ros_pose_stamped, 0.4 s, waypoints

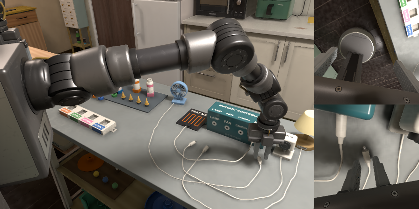R 47 -833 37, 0 0 -100, -47 -88 0, 24. L 383 -54 366, 0 0 -100, 0 -100 0, 110. Base. Camera -495 -328 665, 83 -21 -52, -27 -96 -5
right_pose: {position: {x: 0.0468, y: -0.8333, z: 0.0371}, orientation: {x: -0.970, y: 0.242, z: 0.001, w: 0.000}}
right_gripper: {position: 0.0242}
left_pose: {position: {x: 0.3829, y: -0.0543, z: 0.3657}, orientation: {x: -1.000, y: 0.000, z: 0.000, w: 0.000}}
left_gripper: {position: 0.1100}
base: {forward: 0.0000, left: 0.0000, turn_left: 0.000}

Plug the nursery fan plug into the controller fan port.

right_pose: {position: {x: 0.0455, y: -0.8339, z: 0.0138}, orientation: {x: -0.970, y: 0.243, z: 0.002, w: -0.002}}
left_pose: {position: {x: 0.3831, y: -0.0546, z: 0.3655}, orientation: {x: -1.000, y: 0.000, z: 0.000, w: 0.000}}
base: {forward: 0.0001, left: 0.0000, turn_left: 0.001}
